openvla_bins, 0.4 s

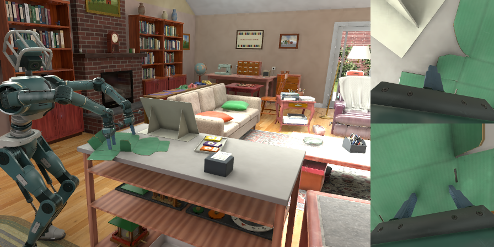R -463 138 1759, 9 96 25, -3 26 -97, 80. L -369 67 1991, 22 94 26, -1 27 -96, 0. Base. Camera 608, 2 -97 -26

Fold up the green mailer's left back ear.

128 128 128 128 128 128 186 128 116 120 104 126 128 0 128 128 128
